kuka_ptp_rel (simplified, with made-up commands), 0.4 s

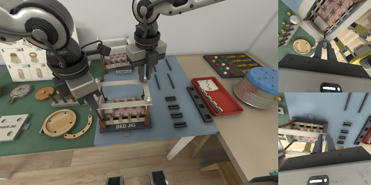R joints 122 21 -119 100 -62 71 47, 422 -64 177, 0 0 -100, 34 -94 0, 16. L joints 124 35 -113 126 -69 73 23, 323 107 177, 0 0 -100, -86 -52 0, 16. Torso joints 374. Base. Head -6 49. Camera 117 -9 444, 66 -7 -75, -11 -99 0

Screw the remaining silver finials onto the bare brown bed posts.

R: PTP_REL {A1 5.46, A2 -3.22, A3 -7.24, A4 0.08, A5 6.62, A6 -5.56, A7 43.76}
R: GRIP(0.4)
L: PTP_REL {A1 -4.68, A2 1.37, A3 4.98, A4 0.21, A5 -2.34, A6 3.81, A7 -45.90}
L: GRIP(0.4)
